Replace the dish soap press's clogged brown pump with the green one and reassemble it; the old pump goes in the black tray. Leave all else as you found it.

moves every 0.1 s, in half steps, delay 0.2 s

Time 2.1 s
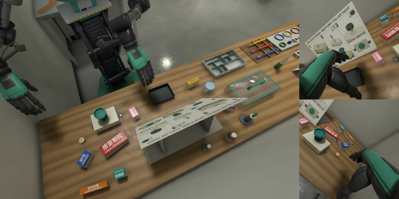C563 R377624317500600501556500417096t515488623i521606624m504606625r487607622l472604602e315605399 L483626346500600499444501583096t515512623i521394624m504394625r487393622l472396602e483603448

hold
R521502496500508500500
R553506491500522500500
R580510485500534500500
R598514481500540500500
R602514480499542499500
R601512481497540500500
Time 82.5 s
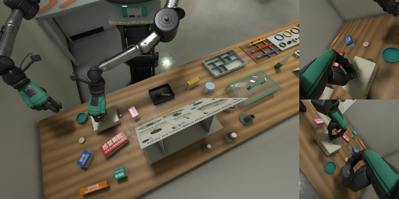C563 R389636316500600500573500431034t515522624i523571625m507572625r490543556l478542551e357579413 L433653310500600500519500598000t515461624i524450625m506441625r490457556l478458551e513585373

Lt500502500i500498500m500499500
Lt500502500i501497500m500498500
Lt500504500i500495501m500496500
L500498500t500510500i500485500m500490500r500500503l501501504
Lt500514500m500486500r500501504l500501503
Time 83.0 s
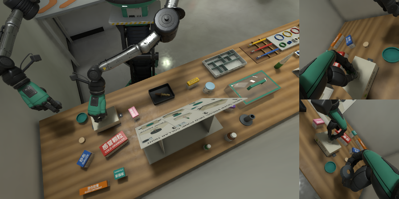C563 R388636316500600500573500431034t515522624i523571625m507572625r490543556l478542551e357579413 L433653310500600500519500598005t515463624i524448625m507439625r490457556l478458551e513585373

Lt500517500i500484500m500484500r500502507l501502505
Lt500517500i500481500m500483500r500501504l500501502
Lt500518500i500479500m500483500r500499503l500500502
Lt500518500i500480500m500483500r500500502l500500502
Lt500518500i500486500m500483500r500500502
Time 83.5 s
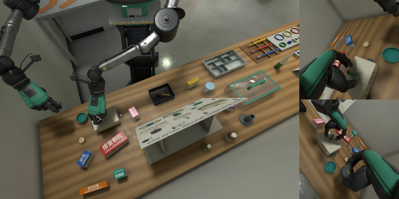C563 R388636316500600500573500431034t515522624i523571625m507572625r490543556l478542551e357579413 L433653310500600500519500598046t515483625i524425625m507418625r490459562l478460556e513585373

Rt503521495i499488497 Lt500516499i500484499m500487500l501500502
Lt500511498i500488499r500500502
Ll501500501
Lt500503499r500501501l500500501
Ll500501501
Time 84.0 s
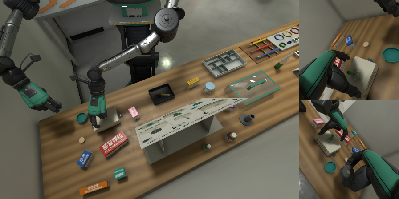C563 R388636316500600500573500431034t515522624i524571625m507572625r490543556l478542551e357579413 L433653310500600500519500598096t515509624i524396625m507395625r490459565l478460558e513585373

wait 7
L501498501
L501476501
L500444500
L510422507
L526416519501502499500
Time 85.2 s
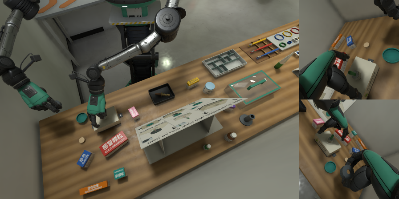C563 R388637316500600500573500431034t515522624i524571625m507572625r490543556l478542551e357579413 L433649310500600500519501598096t515513623i524394624m507394625r490460566l478461559e514584372

R523498498500488500500 L549436536e575480480
R555494494500472500500 L570466552e594492488
R584492489500458500500 L584490561e602504499
R597492485500450500500 L588502566e597508509
R602490485500446500500 L588506566e593506516
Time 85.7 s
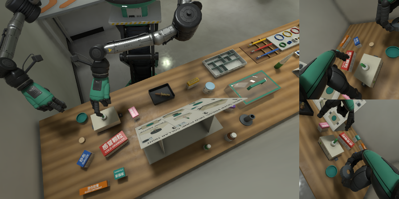C563 R396636315500600500581500442034t515522624i524571625m507572625r490543556l478542551e359581410 L445634319500600499519501598096t515512623i524394624m507394625r490460566l478461559e530580368

R604492487501444501500 L585508565e590504522
R604492487501444501500 L583508567504500499500e589502526
R602494485500444500500 L585506565e587500533
R591514488500444500500 L584506564e584498539
R574540490500444500500 L581506561e578494541
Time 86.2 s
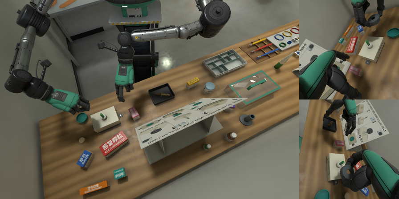C563 R423634312499600500599501489034t515522624i524571625m507572625r490543556l478542551e373586392 L467635336500600500519501598096t515512623i524394624m507394625r490460566l478461559e556581372

R545556495500454500500 L568506554e567494538
R517556498500468500500 L553504544e552494534
R500548500500480500500 L540504533e540494528
R497538500500486500500 L531502526e531494523
R499526501500490500500 L519502517
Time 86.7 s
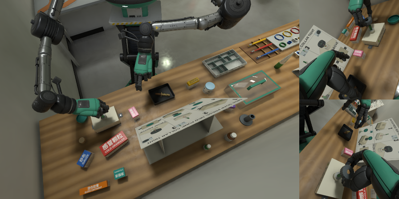C563 R437645310499600500595500530034t515522624i524571625m507572625r490543556l478542551e392587379 L486636350500600500519500598096t515512623i524394624m507394625r490460566l478461559e575580382

hold
hold
hold
L500500500
hold
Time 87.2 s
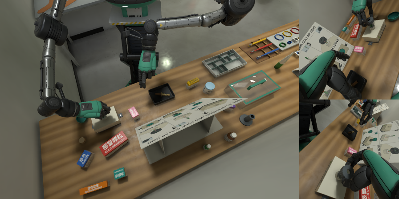C563 R437650310500600500593500536034t515522624i524571625m507572625r490543556l478542551e397588377 L489636353500600500519500598096t515512623i524394624m507394625r490460566l478461559e579579386

hold
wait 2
R497500500
hold
R497504500
R497508500
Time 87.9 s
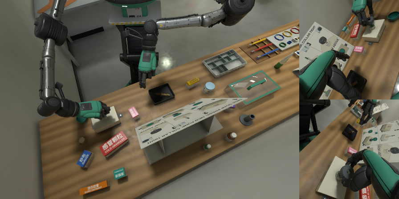C563 R436650310500600500594500535034t515522624i524571625m507572625r490543556l478542551e396588377 L489636353500600500519500598096t515512623i524394624m507394625r490460566l478461559e579579386

R499510501
R500510500
R500512500
R500512500
R500500500
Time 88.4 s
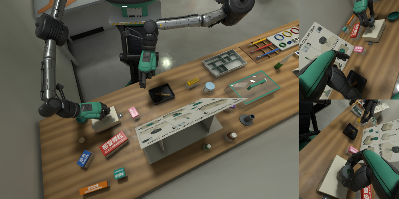C563 R436652310500600500594500535034t515522624i524571625m507572625r490543556l478542551e397588377 L489636353500600500519500598096t515512623i524394624m507394625r490460566l478461559e579579386

hold
R500500500
hold
hold
hold
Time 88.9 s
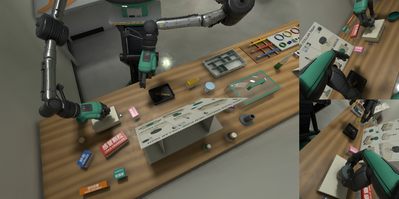C563 R436652310500600500594500535034t515522624i524571625m507571625r490543556l478542551e397588377 L489636352500600500519500598096t515512623i524394624m507394625r490460566l478461559e579579386

hold
R500498500
R500496500499498499500
R501496501
hold
R501498501
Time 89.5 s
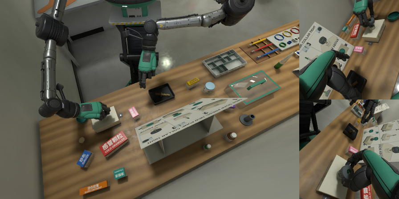C563 R436652310500600500593500536034t515522624i524571625m507571625r490543556l478542551e397588377 L489636352500600500519500598096t515512623i524394624m507394625r490460566l478461559e579579386

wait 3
R499502501
R499506501
R500510500
R500510500
R500498500t502523494i498488497
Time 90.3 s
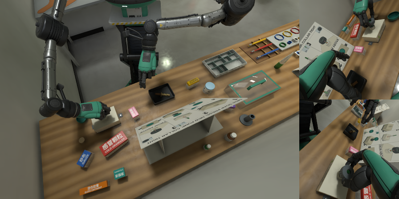C563 R436652310500600500593500536034t515522624i524571625m507571625r490543556l478542551e397588377 L489636353500600500519500598096t515512623i524394624m507394625r490460566l478461559e579579386

hold
R500500500
hold
hold
hold
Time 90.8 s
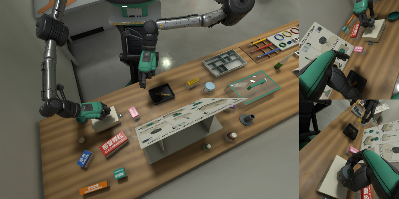C563 R436652310500600500593500536034t515522624i524571625m507571625r490543556l478542551e397588377 L489636352500600500519499598096t515512623i524394624m507394625r490460566l478461559e579579386

hold
R500502500
R500504500501502501500
R500504500
R500502500500500500500
R500502500
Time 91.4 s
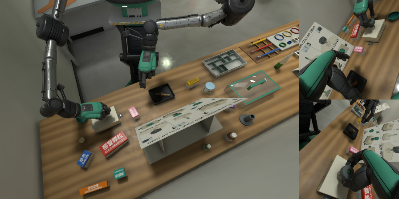C563 R436653310500600500594500535034t515522624i524571625m507571625r490543556l478542551e397589377 L489636352500600500519500598096t515512623i524394624m507394625r490460566l478461559e579579386

R501504501
hold
R500504500
hold
R500502500
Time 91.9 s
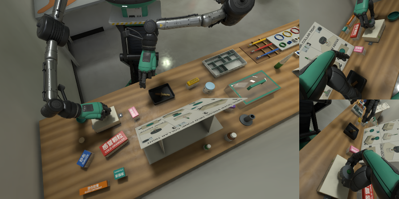C563 R436654310500600500593500536034t515522624i524571625m507571625r490543556l478542551e398589377 L489636353500600500519500598096t515512623i524394624m507394625r490460566l478461559e579579386

R500502500
R500504500
R500504500
R500504500
hold
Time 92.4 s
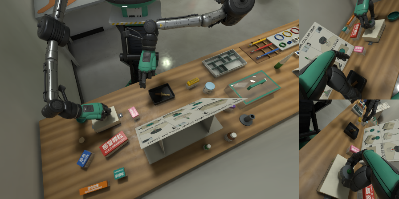C563 R436655310500600500593500536034t515522624i524571625m507571625r490543556l478542551e398589377 L489636353500600500519500598096t515512623i524394624m507394625r490460566l478461559e579579386

R500504500
hold
R500504500
hold
R499504501
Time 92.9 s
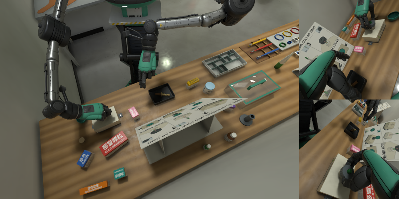C563 R436656310500600500593500536034t515522624i524571625m507571625r490543556l478542551e399589377 L489636353500600500519500598096t515512623i524394624m507394625r490460566l478461559e579579386

hold
R500504500
hold
R501502501
R501502501
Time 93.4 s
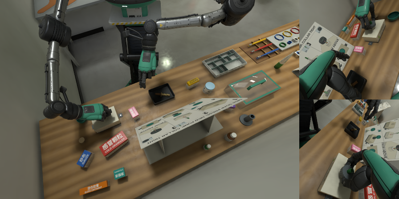C563 R436657310500600500593500536034t515522624i524571625m507571625r490543556l478542551e400589377 L489636353500600500519500598096t515512623i524394624m507394625r490460566l478461559e579579386

R500504500
R500504500
R500504500
hold
R500504500
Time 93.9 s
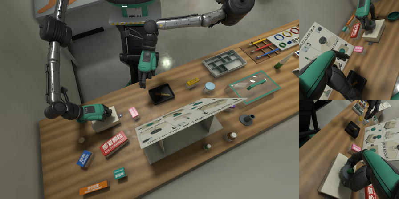C563 R436658310500600500593500536034t515522624i524571625m507571625r490543556l478542551e400589377 L489636353500600500519500598096t515512623i524394624m507394625r490460566l478461559e579579386

hold
R500502500
R500500500
hold
R499498499
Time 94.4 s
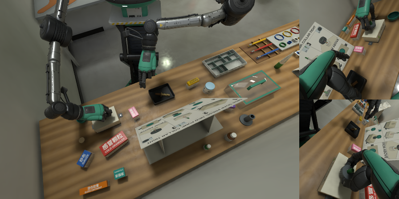C563 R436658310500600500593500536034t515522624i524571625m507571625r490543556l478542551e401589376 L489636353500600500519500598096t515512623i524394624m507394625r490460566l478461559e579579386

R497496503
hold
R500502503
R500504500
R500504500
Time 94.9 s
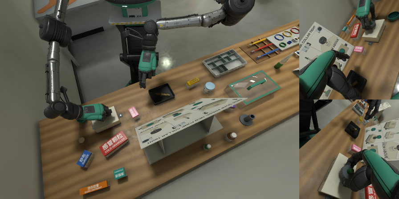C563 R436658310500600500593500536034t515522624i524571625m507572625r490543556l478542551e400590377 L489636353500600500519500598096t515512623i524394624m507394625r490460566l478461559e579579386

hold
hold
R500500500
R503500500
R503500500
R504498499
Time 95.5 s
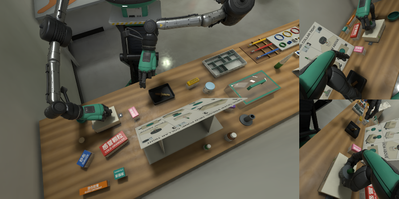C563 R436658310500600500593500536034t515522624i524571625m507571625r490543556l478542551e400590377 L489636353500600500519500598096t515512623i524394624m507394625r490460566l478461559e579579386

R503496497
R500498497
R499502499
R500504500
R500504500
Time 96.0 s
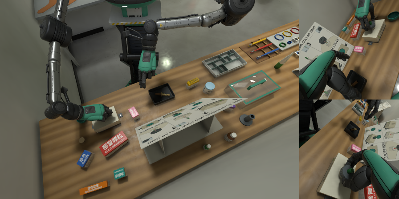C563 R437658310500600500593500536034t515522624i524571625m507571625r490543556l478542551e401589376 L489636353500600500519500598096t515512623i524394624m507394625r490460566l478461559e579579386

hold
R500502500
R500504500
hold
R500506500501500499500
R500506500500500497500
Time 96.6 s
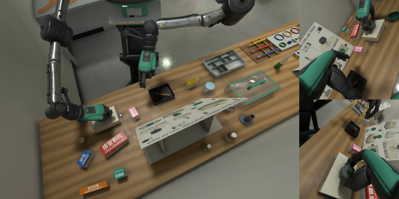C563 R436659310500600500593500536034t516522624i524571625m507571625r490543556l478542551e401590376 L489636353500600500519500598096t515512623i524394624m507394625r490460566l478461559e579579386

R500504500
hold
R500502500501500499500
hold
R500504500
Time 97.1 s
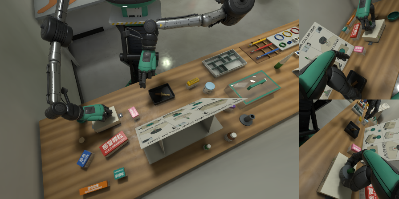C563 R436659310502600500593499536034t516522624i524571625m507571625r490543556l478542551e401590376 L489636353500600500519500598096t515512623i524394624m507394625r490460566l478461559e579579386

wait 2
R500502500
hold
R500500500
hold
R500498500
R500496500
R499498501
hold
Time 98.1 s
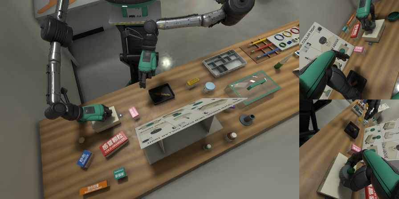C563 R436659310502600500593498536034t516522624i524571625m507571625r490543556l478542551e401590376 L489636353500600500519500598096t515512623i524394624m507394625r490460566l478461559e579579386

R499502501
R499504501t501521495
R499506501
hold
R499504501
R500500503
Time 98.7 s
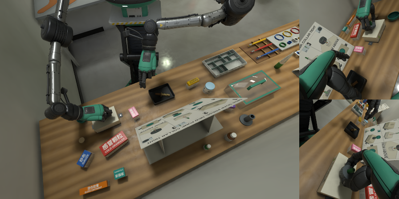C563 R436659310502600500593498536034t515522624i524571625m507571625r490543556l478542551e401590376 L489636353500600500519500598096t515512623i524394624m507394625r490460566l478461559e579579386

R501500501
hold
R503498500
hold
R503496497
R502496496
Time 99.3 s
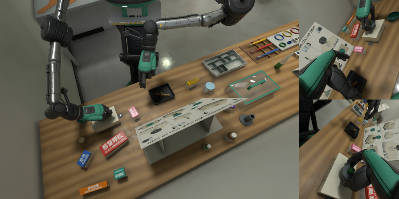C563 R436659310502600500593498536034t515522624i524570625m507571625r490543556l478542551e401590376 L489636353500600500519500598096t515512623i524394624m507394625r490460566l478461559e579579386

R503496500
R503498500
R503502500
R501504501i499489498m499493498
hold
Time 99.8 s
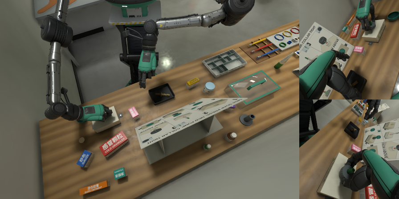C563 R437659310502600501593498536034t515522624i524570625m507571625r490543556l478542551e401590376 L489636353500600500519500598096t515512623i524394624m507394625r490460566l478461559e579579386

R501506499
R502504496t502520495i498490497
R499500499
R499502501t501519495m500494498
Rt501520495m500493498
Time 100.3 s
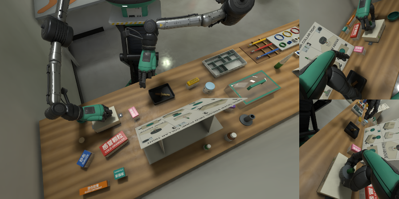C563 R437659310502600501593498536034t516522624i524571625m506571625r490543556l478542551e402589376 L489636353500600500519500598096t515512623i524394624m507394625r490460566l478461559e579579386

Rt501522495i499488497m500492498
R500504500t502524494i499487497m500491498
Rt502524493m500491497
R497502500
Rt501523494
R497500500
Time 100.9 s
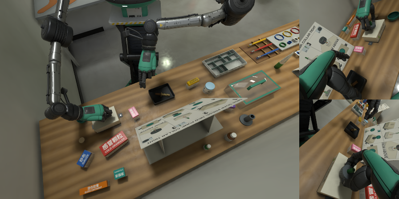C563 R436659310502600500593498536034t515522624i525571625m506572625r490543556l478542551e402590376 L489636353500600500519500598096t515512623i524394624m507394625r490460566l478461559e579579386

R496498501
R496498504t501521495i498487497
R497500500
R499502499t503520495i498488497
R499504499m500491498
hold
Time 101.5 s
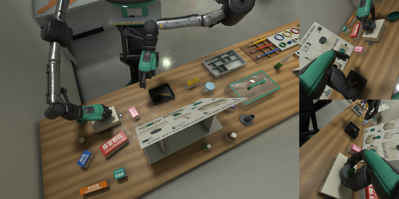C563 R436659310502600501593498536034t514523624i524571625m506572625r490543556l478542551e401590376 L489636352500600500519500598096t515512623i524394624m507394625r490460566l478461559e579579386

R499506499
R500506500
R499504501
R499502501
hold
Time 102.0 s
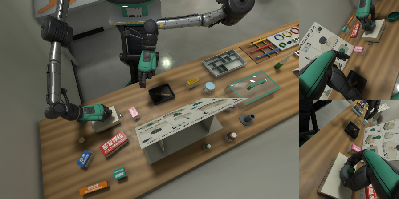C563 R436659310502600500593498536034t515523624i524571625m506572625r490543556l478542551e402590376 L489636353500600500519500598096t515512623i524394624m507394625r490460566l478461559e579579386

hold
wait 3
R501500504
hold
R503500503t504520495
R506496503
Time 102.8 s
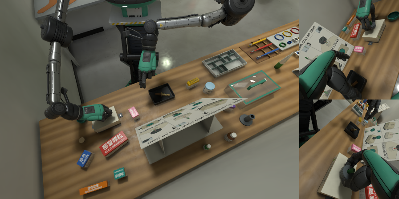C563 R436659310502600500593498536034t514522624i524570625m506572625r490543556l478542551e401590377 L489636352500600500519500598096t515512623i524394624m507394625r490460566l478461559e579579386

R503498503
R501500501
R501502501
R501504501
R500504500
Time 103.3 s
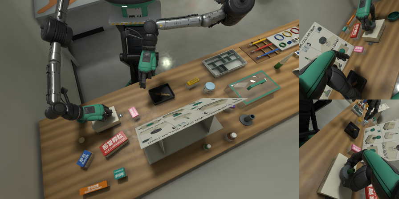C563 R437659310502600500593498536034t515521624i524570625m506571625r490543556l478542551e401590377 L489636352500600500519500598096t515512623i524394624m507394625r490460566l478461559e579579386

R501504501
R504502502
R506500500
R501502499t504521495i498490497m500494498
R500502500
hold
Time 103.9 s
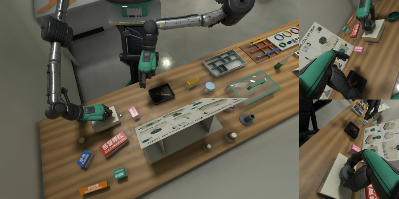C563 R437659310502600500593498536034t515521624i524570625m506571625r490543556l478542551e401590376 L489636353501600500519500598096t515512623i524394624m507394625r490460566l478461559e579579386

Rt502523494i498488497m500493498
R500504500t502525494m500492498
R503502500t502525493i498487497
R503500497
R501500499
hold
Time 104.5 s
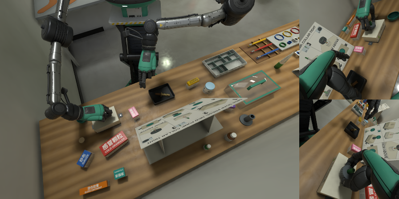C563 R437659310502600500593498536034t516522624i523570625m506571625r490543556l478542551e402590376 L489636353500600500519500598096t515512623i524394624m507394625r490460566l478461559e579579386

R501502499t502523494
R501504499
hold
R503502497t501522495i499488497m500492498
R502500496
